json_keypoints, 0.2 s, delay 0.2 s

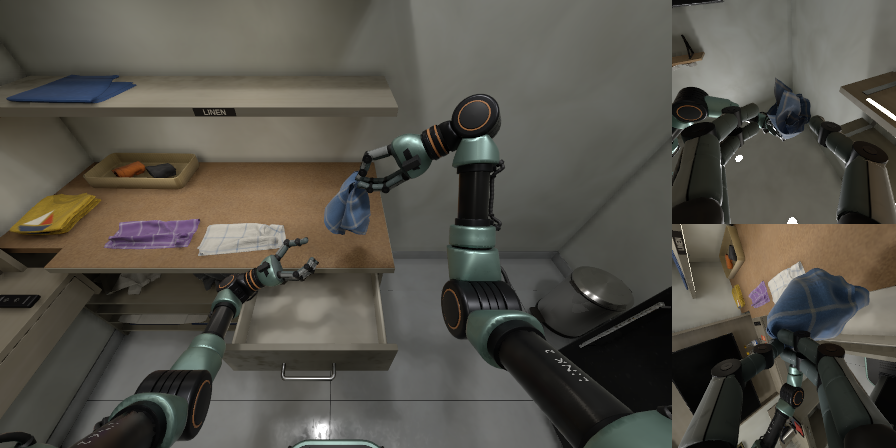R 602 -61 1159, 16 76 -63, -21 -60 -77, 0, tips 0 -8 145, 12 1 147, -12 2 146. L 572 80 939, 29 -88 37, 93 36 12, 55, tips 0 37 145, 12 -35 147, -12 -36 147. Base. Head 0 45. Camera 136 0 1490, 70 0 -71, 0 -100 0
{"right": {"points": [581.9, -151.8, 1234.6, 603.7, -55.0, 1166.4, 599.4, -67.0, 1150.9], "thumb": [0.0, -8.4, 144.8], "index": [11.5, 1.2, 146.8], "middle": [-11.5, 2.4, 145.8]}, "left": {"points": [537.1, 185.9, 894.5, 607.2, 93.6, 943.4, 537.3, 66.7, 934.5], "thumb": [0.0, 37.0, 145.1], "index": [11.5, -35.4, 146.8], "middle": [-11.5, -35.7, 146.6]}, "base": [0.0, 0.0, 0.000], "head": [0.002, 0.787]}

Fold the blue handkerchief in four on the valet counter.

{"right": {"points": [572.8, -136.6, 1256.8, 597.5, -35.5, 1196.3, 592.8, -46.1, 1180.0], "thumb": [0.0, 14.9, 131.3], "index": [11.5, -18.3, 135.5], "middle": [-11.5, -14.5, 136.5]}, "left": {"points": [532.5, 184.2, 898.9, 602.3, 99.0, 959.8, 532.8, 70.0, 951.9], "thumb": [0.0, 37.2, 145.1], "index": [11.5, -35.8, 146.8], "middle": [-11.5, -35.6, 146.7]}, "head": [0.002, 0.788]}
